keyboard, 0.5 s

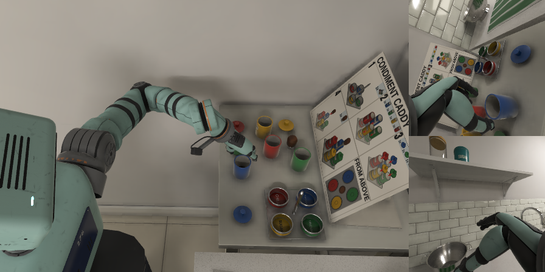R 70 527 -27, 74 51 44, 65 -37 -67, 81, tips 13 -10 103, 18 89 104, 3 89 105. L 94 778 562, 13 94 31, -92 0 38, 36, tips 13 -6 105, 13 -73 106, 5 -37 63. Base. Camera 874, -1 77 63, 100 2 0

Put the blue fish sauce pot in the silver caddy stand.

L> f3 thumb 0 10 1 index 0 -8 0 middle 0 0 1
